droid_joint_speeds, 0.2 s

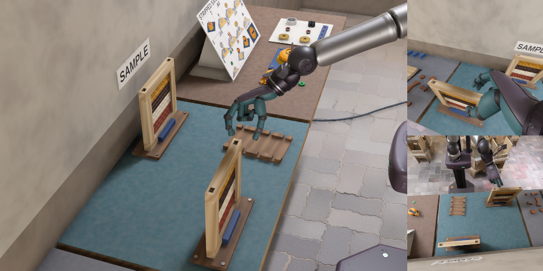R joints -42 16 -11 92 10 25 37, 534 357 1149, 0 53 -85, 100 -1 0, 48, tips 14 15 124, 24 78 126, 7 78 125, -10 40 64, -21 39 60. Torso joints 668. Base. Camera 221 1467 1999, 29 -75 -60, -94 -34 -2

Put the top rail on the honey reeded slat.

[0.00, -0.19, -0.02, 0.12, -0.04, 0.07, 0.00, 0.49, 0.000, 0.000, 0.000, 0.000, 0.000, 0.000, 0.000, 0.000, 0.000, 0.000, 0.000, 0.000, 0.000, 0.000, 0.000, 0.000, 0.000, 0.000, 0.00]
